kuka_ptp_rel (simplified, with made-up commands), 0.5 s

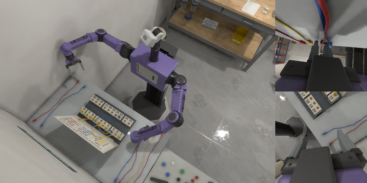R joints 126 101 71 95 -25 -116 -27, 417 -495 1085, 22 49 -84, 91 -41 0, 94. L joints 97 31 49 80 -16 -125 61, 410 264 872, -69 28 -67, -37 -93 0, 18. Torso joints 774. Base. Camera 829 405 2477, -36 -25 -90, -59 81 1

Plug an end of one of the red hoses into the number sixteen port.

R: PTP_REL {A1 0.00, A2 -0.05, A3 -0.02, A4 0.03, A5 -0.03, A6 0.06, A7 0.03}
L: PTP_REL {A1 -0.29, A2 -0.10, A3 -0.08, A4 -0.41, A5 -0.10, A6 0.13, A7 -0.39}
L: GRIP(0.0)
